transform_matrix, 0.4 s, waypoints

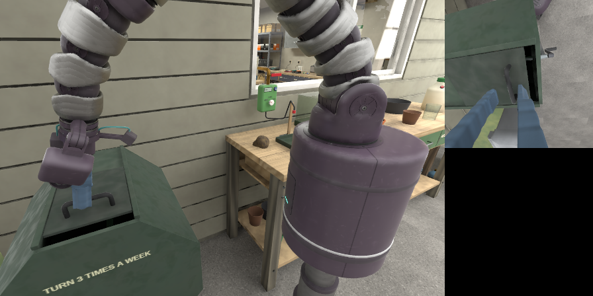R 623 238 224, 25 2 -97, -61 78 -15, 52. Camera 217 581 545, 19 -89 -41, -98 -20 -1
matrix: -0.747 -0.614 0.254 0.623 -0.631 0.775 0.019 0.238 -0.208 -0.146 -0.967 0.224; gripper: 0.052

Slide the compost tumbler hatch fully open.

matrix: -0.745 -0.613 0.262 0.637 -0.629 0.777 0.028 0.223 -0.220 -0.144 -0.965 0.212
